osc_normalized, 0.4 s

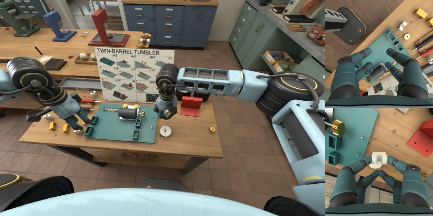R 427 11 109, 0 0 -100, 42 -91 0, 26, tips 19 -20 130, 19 23 131, -19 5 131, -19 -5 131. L 330 338 176, 0 0 -100, 67 74 0, 31, tips 18 24 131, 19 -24 132, -19 -23 131, -19 23 131. Base. Camera 126 7 580, 58 4 -81, 8 -100 0

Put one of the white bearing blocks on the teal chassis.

[-0.050, 0.357, 0.032, -0.012, -0.008, 0.771, 0.79, 0.000, 0.000, 0.000, 0.000, 0.000, 0.000, 0.000, 0.000, 0.000, 0.000, 0.000, 0.000, 0.000, 0.000, 0.000, 0.000, 0.000, 0.000, 0.45, 0.000, 0.000, 0.000, 0.000, 0.000, 0.000, 0.000, 0.000, 0.000, 0.000, 0.000, 0.000, 0.000, 0.000, 0.000]
